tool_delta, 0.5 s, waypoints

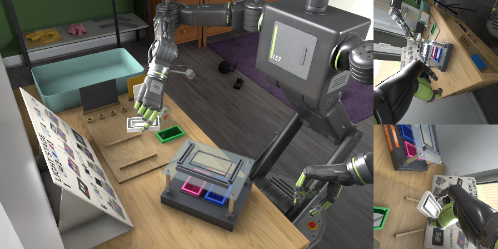R -128 646 843, -46 89 -5, 11 0 -99, 31, tips 15 15 124, 16 78 126, 6 45 63, -10 42 56, -22 42 51. L 281 633 507, -39 86 -34, 65 0 -76, 12, tips 15 -27 124, 15 -66 125, 7 -43 74, -10 -40 66, -21 -39 60. Base. Camera 1567, 0 62 79, 100 -1 0

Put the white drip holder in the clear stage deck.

R580630388519501540485t501518497i501482497m500500500r500500500l501500500 L500500500500500500501t500500500i500500500m500500500r500500499l500500500 B500500500
